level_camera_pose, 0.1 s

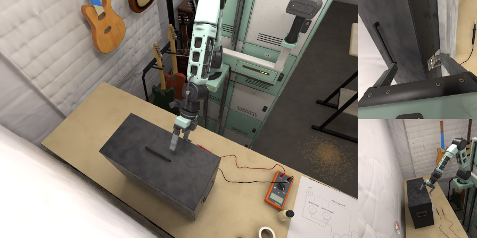R -55 756 365, -32 79 -52, 40 61 68, 110. Camera 2089, -7 84 53, 100 8 0
R486689341468579448540561568110

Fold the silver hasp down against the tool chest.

R485690339468579448540561568110
